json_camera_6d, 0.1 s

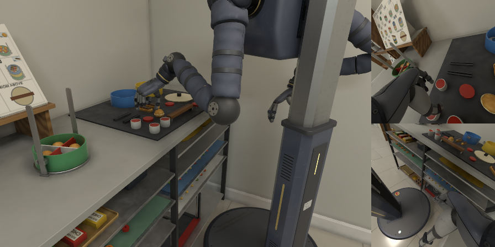R 456 -25 1213, 15 99 3, -97 14 19, 96, tips 15 -12 123, 21 106 124, 4 106 125, -13 107 122, -28 104 102. L -156 -66 1070, -9 85 52, 97 -5 23, 38, tips 15 -11 124, 15 -83 126, 6 -43 74, -10 -40 66, -21 -39 59. Base. Camera 1253, 0 -92 -39
{"right": {"position": [0.456, -0.025, 1.213], "rotation": [-0.188, 0.055, -0.981, -0.971, 0.141, 0.194], "gripper": 0.096, "thumb": [0.015, -0.012, 0.123], "index": [0.021, 0.106, 0.124], "middle": [0.004, 0.106, 0.125], "ring": [-0.013, 0.107, 0.122], "little": [-0.028, 0.104, 0.102]}, "left": {"position": [-0.156, -0.066, 1.070], "rotation": [-0.222, -0.530, 0.819, 0.971, -0.046, 0.234], "gripper": 0.038, "thumb": [0.015, -0.011, 0.124], "index": [0.015, -0.083, 0.126], "middle": [0.006, -0.043, 0.074], "ring": [-0.010, -0.040, 0.066], "little": [-0.021, -0.039, 0.059]}, "base": [0.000, 0.000, 0.000]}

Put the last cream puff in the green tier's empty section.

{"right": {"position": [0.456, -0.025, 1.213], "rotation": [-0.188, 0.055, -0.981, -0.971, 0.141, 0.194], "gripper": 0.096, "thumb": [0.015, -0.012, 0.123], "index": [0.021, 0.106, 0.124], "middle": [0.004, 0.106, 0.125], "ring": [-0.013, 0.107, 0.122], "little": [-0.028, 0.104, 0.102]}, "left": {"position": [-0.139, -0.084, 1.122], "rotation": [-0.163, -0.544, 0.823, 0.984, -0.027, 0.177], "gripper": 0.038, "thumb": [0.015, -0.011, 0.124], "index": [0.015, -0.083, 0.126], "middle": [0.006, -0.044, 0.073], "ring": [-0.010, -0.040, 0.066], "little": [-0.021, -0.039, 0.059]}, "base": [0.000, 0.000, 0.000]}
